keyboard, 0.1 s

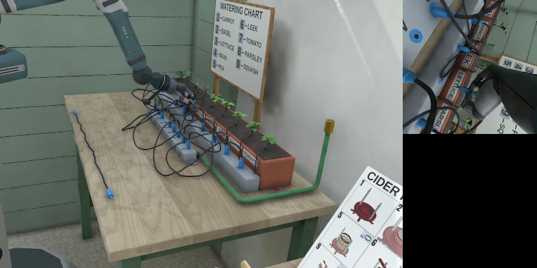R 9 482 1425, 82 48 -30, 33 4 94, 1, tips 18 36 106, 18 59 107, 6 45 63. Base. Camera 1427, 2 39 92, 100 -6 0

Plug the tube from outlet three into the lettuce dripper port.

> f9 x1
